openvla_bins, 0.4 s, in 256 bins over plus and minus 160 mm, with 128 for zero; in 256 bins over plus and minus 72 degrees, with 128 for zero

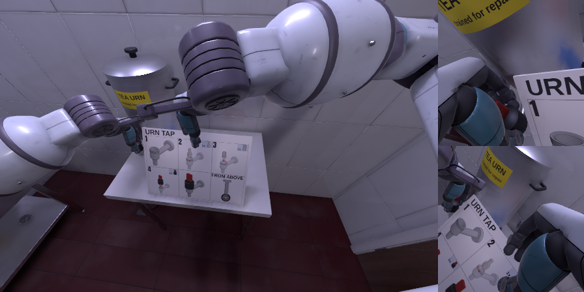R -79 -31 427, -3 64 77, -40 -71 58, 36, tips 21 30 153, 33 86 154, 9 87 154. L -343 -3 602, 1 68 73, 44 65 -62, 32, tips 21 -31 153, 34 -83 155, 9 -83 154. Base. Camera 628, 0 -68 -74

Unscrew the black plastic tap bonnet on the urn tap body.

128 128 128 128 128 128 79 128 128 128 128 128 128 128 128 128 128 128 127 129 116 115 36 128 128 128 128 128 128 128 128 128 128 128 128
